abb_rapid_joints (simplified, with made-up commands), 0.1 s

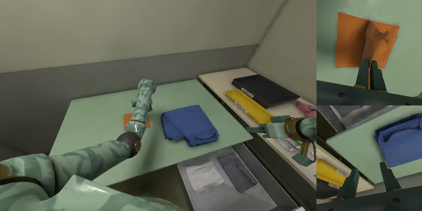R joints 37 71 -35 125 86 -82 50, 462 -315 1028, 50 17 -85, -34 94 0, 44. L joints 43 -14 11 71 14 -139 71, 526 259 893, -9 33 -94, -48 81 33, 6. Torso joints 377. Base. Head 15 46. Camera 130 21 1415, 67 18 -72, 26 -97 0
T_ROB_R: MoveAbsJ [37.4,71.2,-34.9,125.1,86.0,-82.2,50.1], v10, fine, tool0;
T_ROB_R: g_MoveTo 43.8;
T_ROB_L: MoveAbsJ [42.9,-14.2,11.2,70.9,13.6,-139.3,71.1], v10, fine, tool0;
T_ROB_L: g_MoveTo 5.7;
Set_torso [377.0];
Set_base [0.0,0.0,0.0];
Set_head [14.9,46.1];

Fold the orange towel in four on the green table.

T_ROB_L: MoveAbsJ [44.3,-13.0,8.3,62.7,12.0,-134.2,72.9], v400, fine, tool0;
T_ROB_L: g_MoveTo 5.1;
